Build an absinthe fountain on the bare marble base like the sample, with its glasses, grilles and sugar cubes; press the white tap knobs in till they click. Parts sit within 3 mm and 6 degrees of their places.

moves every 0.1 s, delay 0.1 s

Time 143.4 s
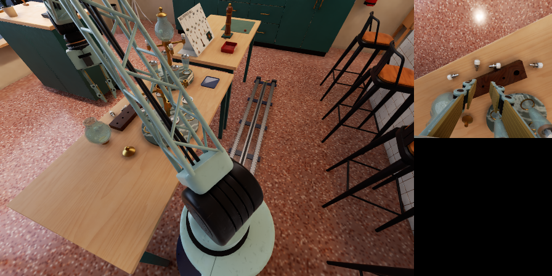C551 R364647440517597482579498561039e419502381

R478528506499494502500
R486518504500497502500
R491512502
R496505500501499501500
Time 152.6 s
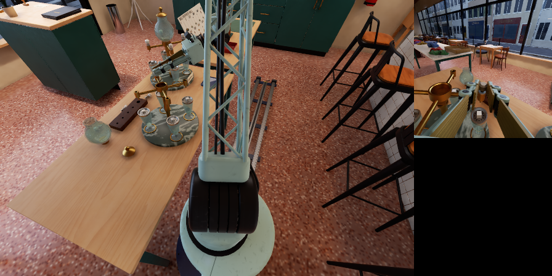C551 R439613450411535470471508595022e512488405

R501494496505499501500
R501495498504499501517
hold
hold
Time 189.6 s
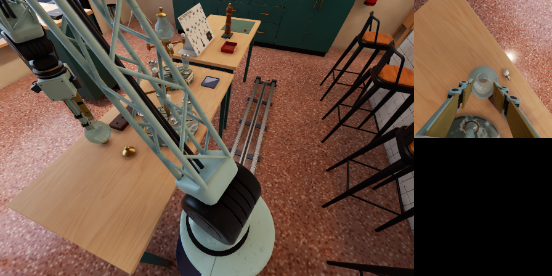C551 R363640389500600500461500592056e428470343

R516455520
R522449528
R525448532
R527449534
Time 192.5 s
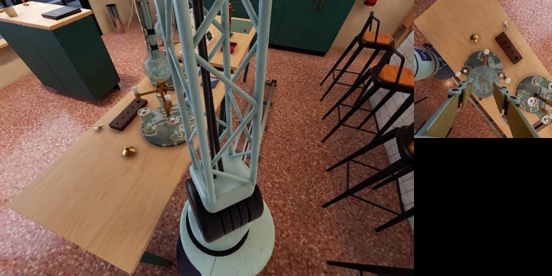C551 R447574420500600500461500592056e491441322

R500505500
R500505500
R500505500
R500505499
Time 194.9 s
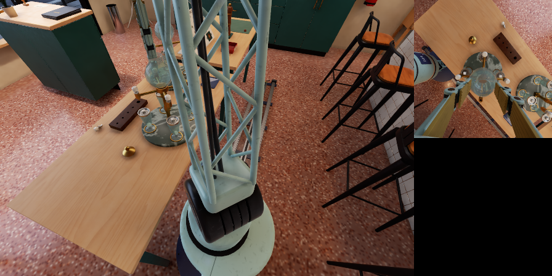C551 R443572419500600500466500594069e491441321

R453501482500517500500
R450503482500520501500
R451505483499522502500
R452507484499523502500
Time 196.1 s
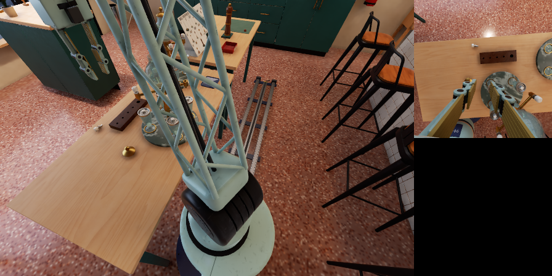C551 R392590405502600500559499581040e464448330

R472535500501527502500
R473536501501527502500
R474537502501526502500
R475538503500526502500
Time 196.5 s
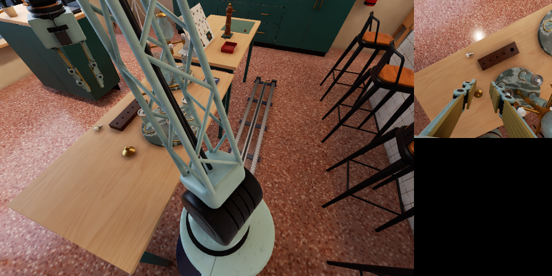C551 R380604405502600500585499553040e453454337

R475539502500526502500
R475539503501527502500
R476540503501526501500
R476541504501525501500
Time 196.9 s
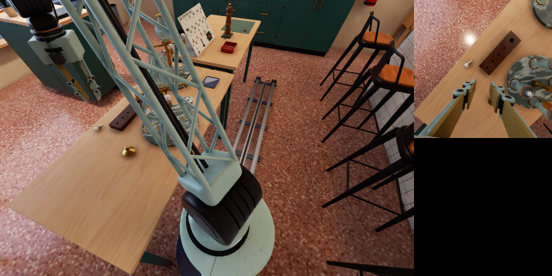C551 R370619406501600500598499518040e441462343

R476543504501525502500
R476542504501524502500
R475543505501523502500
R474544505501522501500
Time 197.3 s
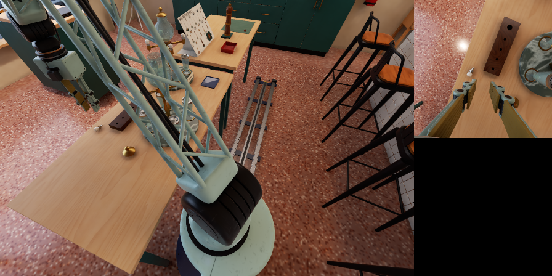C551 R360636407501600500599499483040e429472350

R474544504501521502500
R475541503501518502500
R479535503501513502500
R483528503501510502500
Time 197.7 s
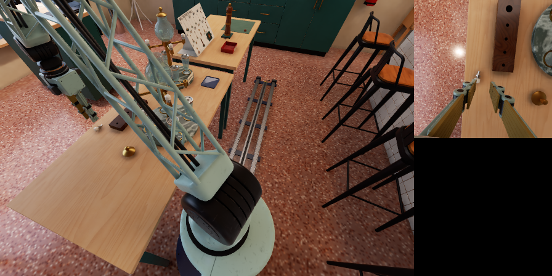C551 R349654408501600500590499456040e416485356

R489520502501506502500
R493512501500503501500
R497505501500501501500
hold
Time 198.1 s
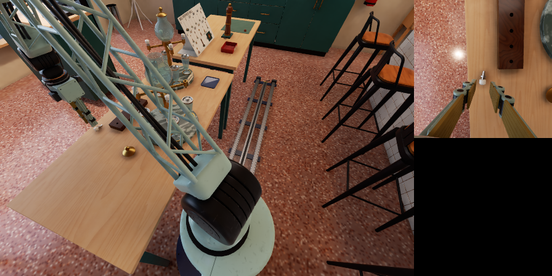C551 R345661409501600500586499449040e410492359

hold
hold
R500508500
R500516500500499500500
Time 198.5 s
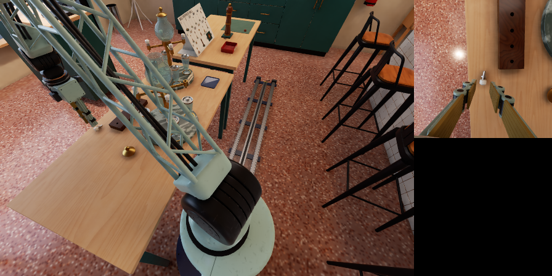C551 R345661409500600500586500449040e410492359

R500525500500498500500
R500526500
R500522500
R500516500
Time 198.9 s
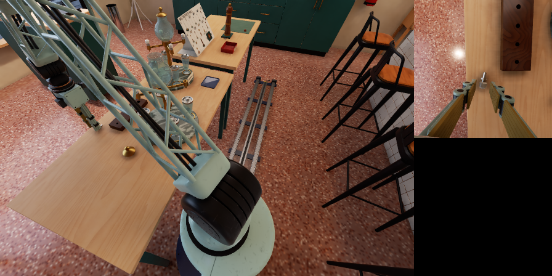C551 R345671409500600500587499451040e407497362

R501510500
R500508500
R500504500
hold
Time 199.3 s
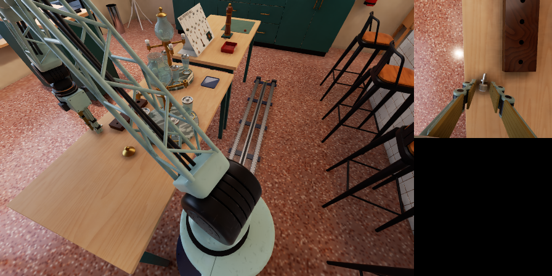C551 R345675409500600500587500451040e405500363

hold
R500500500500500500470
R500500500
hold
hold
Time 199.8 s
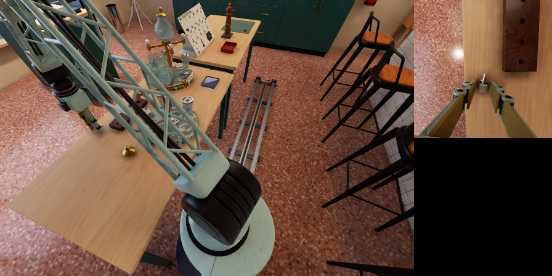C551 R345675409500600500587500451038e405500363

hold
hold
hold
hold
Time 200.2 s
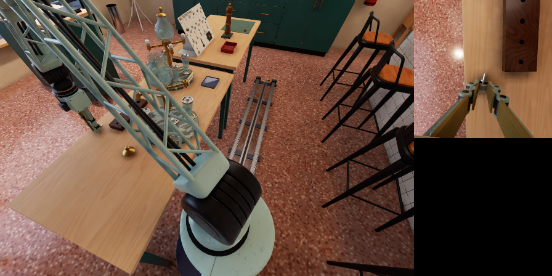C551 R345675409500600500587500451022e405500363

R500490500
R501479501
R508468507499501499500
R516467515496503498500
R526465525493505497500
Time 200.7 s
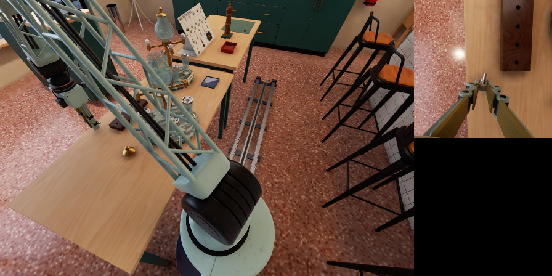C551 R346668410500600500587500451022e408495362

R534463533491506497500
R538463537490506497500
R539463538489506497500
R539464537488507497500
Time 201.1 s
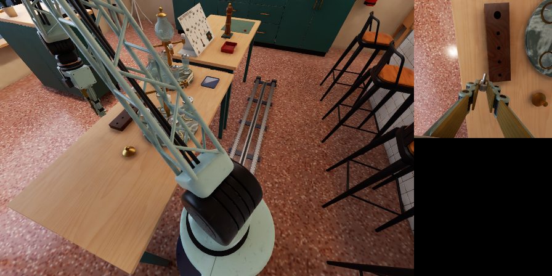C551 R358653422503599490583492444022e420491369

R539465536487508498500
R538465535487508499500
R538465534486508500500
R539465532485508501500
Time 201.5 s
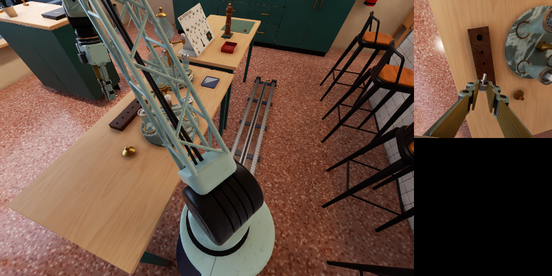C551 R374638436502596473576481438022e433491381

R540464529485509503500
R542463525485509505500
R543463521485510506500
R544463517485510508500
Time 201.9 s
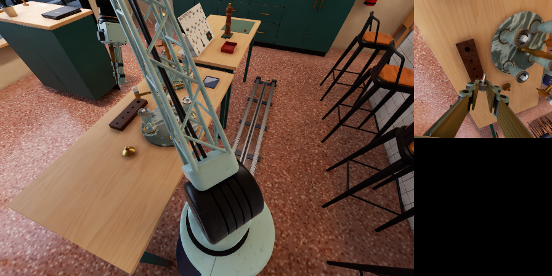C551 R390623448494590456569472434022e447494394

R544463513485510509500
R545462509486510511500
R545463505487510512500
R545463501488510513500
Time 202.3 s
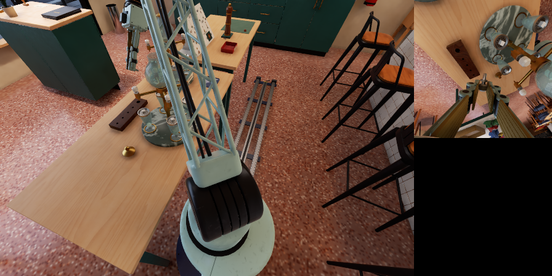C551 R407608454476578443563468429022e465493401

R545463498489511514500
R546464493491511514500
R545464490492511515500
R544465486493511515500
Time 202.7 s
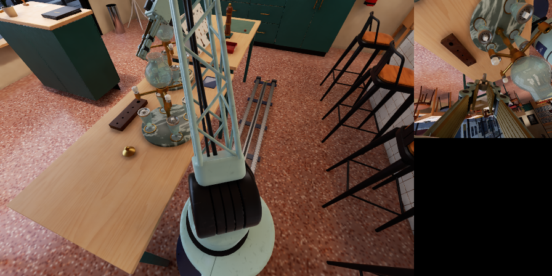C551 R426593453452564439558470424022e486486400

R544466485494511515500
R546468482496511515500
R547470481498511515500
R548476479499510515500
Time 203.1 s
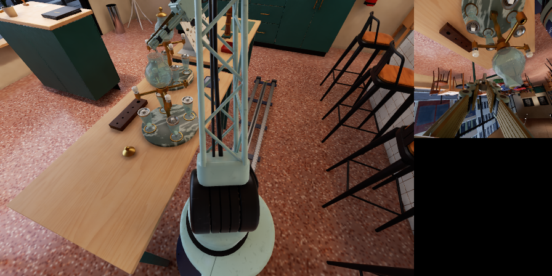C551 R444579447430547446549477416022e505476392

R549484479499510514500
R548498480500509513500
R545512482501508512500
R536530485501508511500
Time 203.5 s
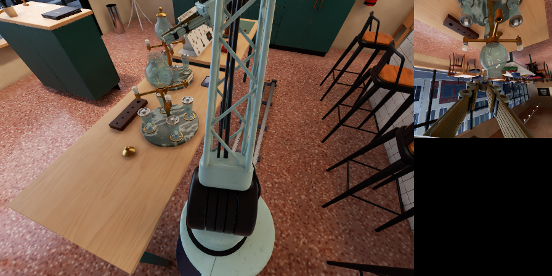C551 R463572439414531460538486408022e523470383

R527544488502508510500
R518553492503508509500
R511554495503507507500
R505547498502506505500
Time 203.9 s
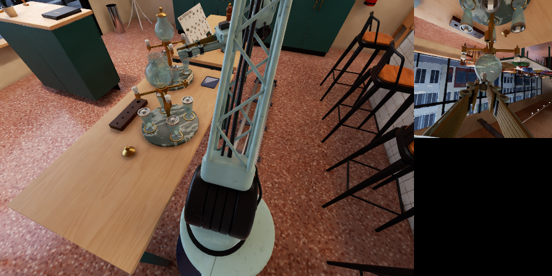C551 R475587433405516474526495404022e537477390

R502538499502504502500
R501526500502503500500
R500516500502502499500
R500507500501501499500
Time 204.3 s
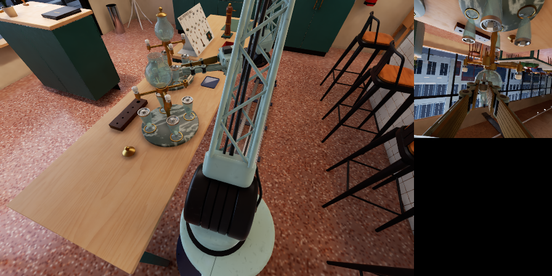C551 R477603433402509481519499402022e544489400

hold
hold
hold
R500501500
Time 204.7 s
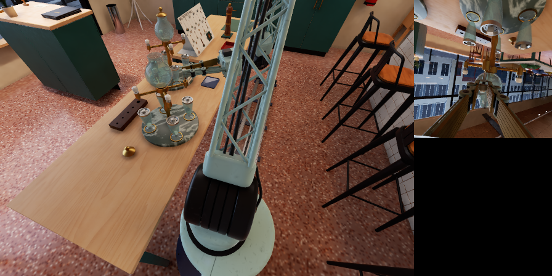C551 R477605433402510482518500402022e544490400

R500503500500500499500
R500505500
R500505500500500499500
R500505500500500499500
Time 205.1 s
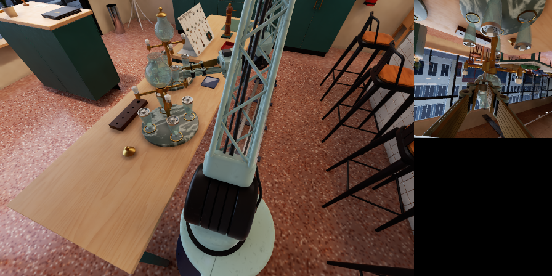C551 R477606433402511482518500402022e544490401

R500505500
R500506500
R500506500
R500506500
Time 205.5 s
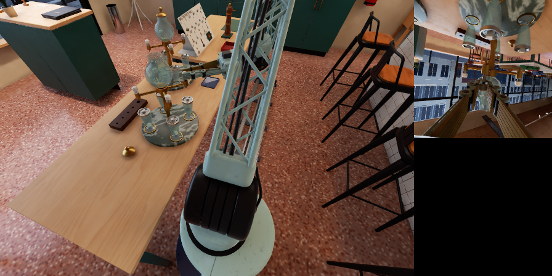C551 R477608433402512482518500402022e545491402

R500506500
R501506500
R501505500
R501505501
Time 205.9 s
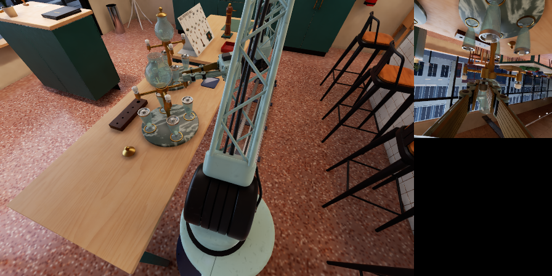C551 R477611433402512482518499402022e545493403

R501505501499500502500
R501506501499500503500
R501507501498500504500
R501506500498500504500
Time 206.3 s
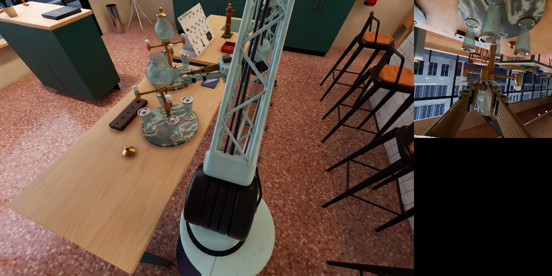C551 R477613433402509482518499402022e546496405

R501507500
R500508500499500502500
R499509499499500502500
R499510499
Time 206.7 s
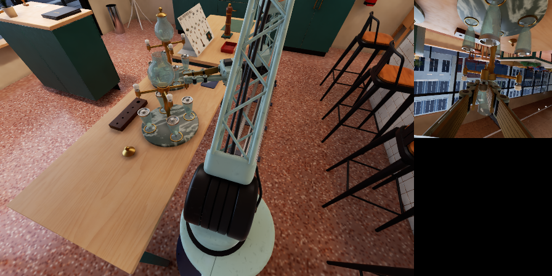C551 R478614434402504482518498402022e548501409

R498510499499500500500
hold
hold
hold
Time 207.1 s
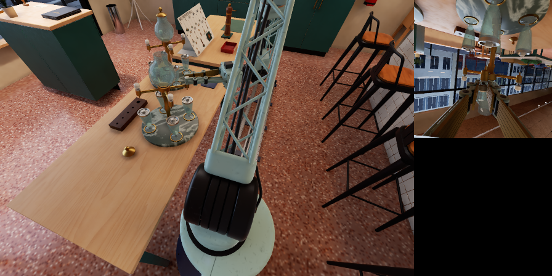C551 R479616434402500482518498402022e549504411

R495502498500499496500
R495499498501499495500
R494495497502500493500
R496493498503500493500
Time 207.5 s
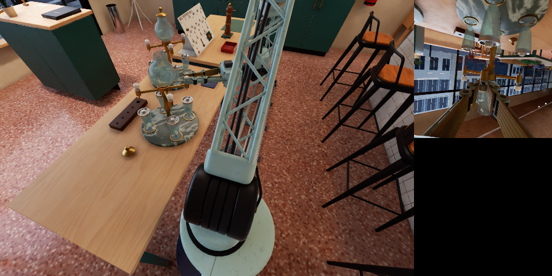C551 R478615434402503481519498402022e548502410

R497493498503500494500
R498494499502500496517
R499496500501500498500
hold
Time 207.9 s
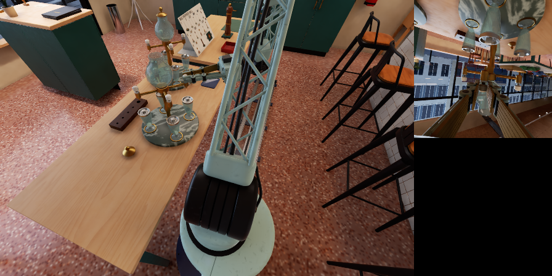C551 R477612433402511482518500402022e546494404

hold
hold
hold
hold
hold
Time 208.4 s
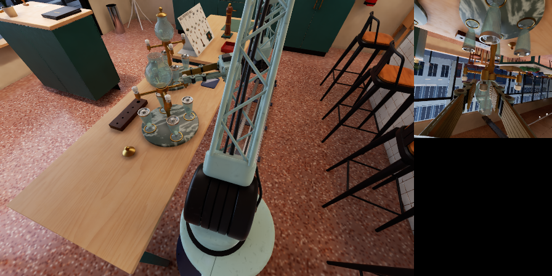C551 R477612433402512482518500402039e545493403

R500490500
R500478500499499500500
R500462499498497497500
R499452498497495494500
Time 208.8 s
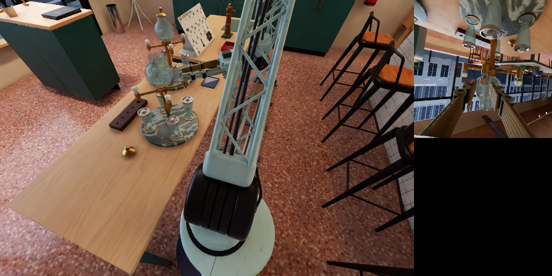C551 R477606433403512481519499402039e544491401

R497444495496493492500
R494442493494492491500
R491442489493490489500
R488445484494490489500
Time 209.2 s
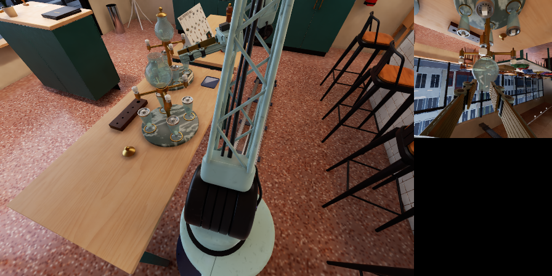C551 R475583431407523471528489404039e536474386

R482451477494489488500
R478459469494489487500
R471472462495489486500
R468483458496489486500
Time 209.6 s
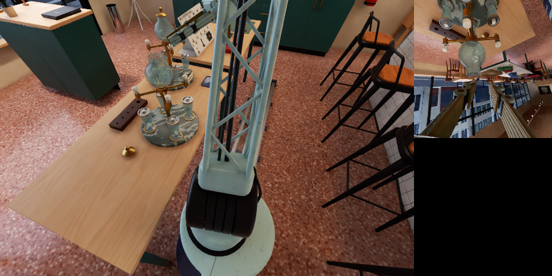C551 R468564421419538456537476411039e523460369

R465493457497489485500
R464498458498489484500
R463500459499490484500
R462501463500490484500
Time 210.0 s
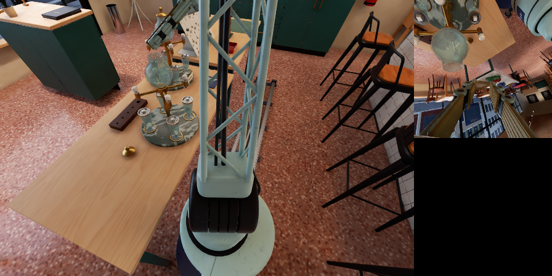C551 R454562403437553443543464418039e509451354

R462500466502490485500
R460501470504491485500
R461500472505492486500
R460500475505493488500
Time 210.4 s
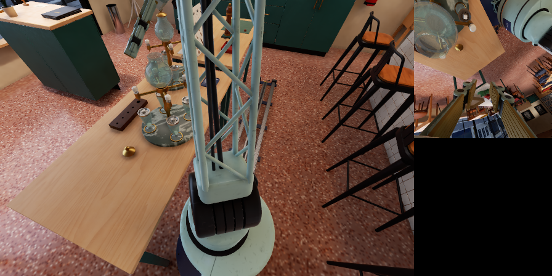C551 R438562390459568439545456422039e496447343

R460501478506494489500
R460504480507494490500
R458507481508494490500
R460518483509494490500
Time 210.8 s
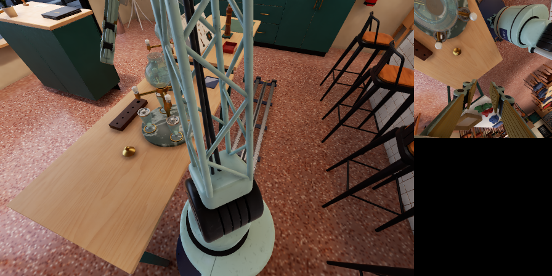C551 R422563380479579442545455423039e486445334

R462530484510494491500
R468542486511494492500
R474550489513494494500
R481555492514494495500
